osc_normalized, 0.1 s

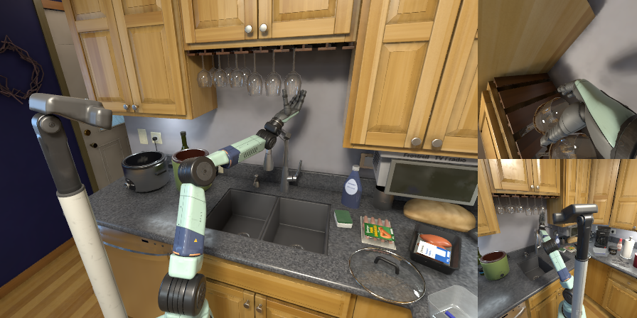R 641 326 1493, 15 2 99, 98 15 -15, 96, tips 15 -12 123, 21 106 124, 4 106 125, -13 107 122, -28 104 102. Camera -17 -574 1659, 36 84 -40, 91 -41 -4

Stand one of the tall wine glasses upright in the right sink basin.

[0.001, 0.000, 0.036, 0.000, 0.000, 0.000, -1.00, 0.000, 0.000, 0.000, 0.000, 0.000, 0.000, 0.000, 0.000, 0.000, 0.000, 0.000, 0.000, 0.000, 0.000, 0.000]
